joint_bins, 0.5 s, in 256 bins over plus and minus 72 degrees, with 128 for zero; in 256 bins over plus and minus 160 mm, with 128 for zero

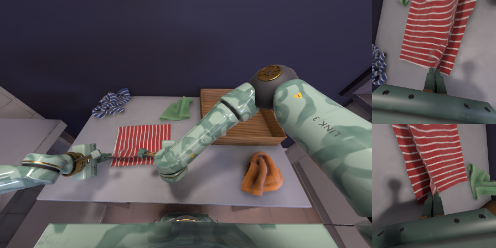R joints 98 -6 -123 113 -164 84 20, 379 80 849, 52 20 -83, 85 1 53, 2. L joints 69 90 -103 138 37 -47 3, 361 324 851, 52 -17 -84, -85 -12 -51, 2. Torso joints 309. Base. Head 0 52. Camera 153 0 1337, 62 0 -79, 0 -100 0

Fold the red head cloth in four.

129 127 127 128 128 127 130 1 127 128 127 128 125 129 130 4 128 128 128 128 128 128
